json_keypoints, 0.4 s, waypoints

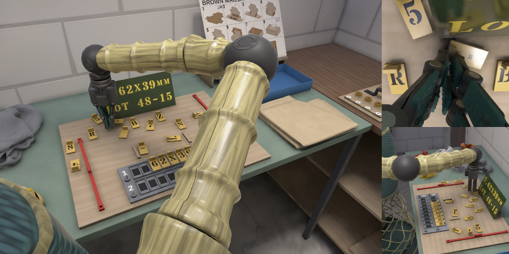R 707 135 45, 0 -1 -100, 34 -94 1, 5. Base. Camera -9 -295 632, 78 15 -61, 21 -98 2
{"arm": {"points": [706.7, 135.8, 164.8, 702.7, 146.5, 44.7, 711.2, 123.2, 44.9]}, "base": [0.0, 0.0, 0.000]}

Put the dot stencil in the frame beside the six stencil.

{"arm": {"points": [673.0, 107.2, 194.1, 672.3, 116.3, 74.0, 674.4, 96.4, 74.2]}, "base": [-0.1, 0.0, 0.000]}
